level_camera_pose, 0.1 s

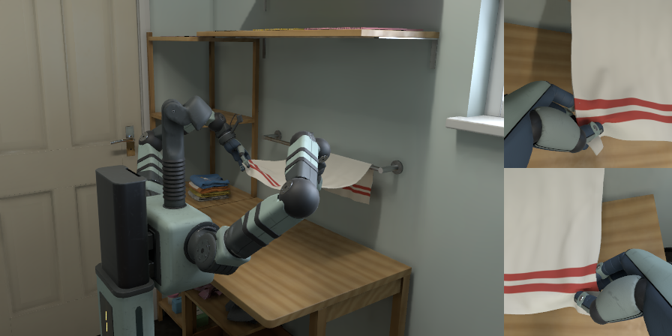R 149 431 1450, -63 51 59, 74 63 24, 0, tips 12 40 101, 17 47 104, 4 48 104, -11 44 102. L -9 427 1674, 33 50 -80, -49 -64 -59, 0, tips 14 -40 102, 18 -49 106, 3 -38 103, -10 -38 102. Base. Camera 726, 0 25 97, 100 -1 0
R537608612437551559574563524000t500500500i500500500m500500500r500500500 L498607669533550420451436441000t500500500i500500500m500500500r500500500 B500500500

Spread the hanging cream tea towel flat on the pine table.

R537607613t502511494i500490496m500497499 L498606669t501485492i499513495m501503498
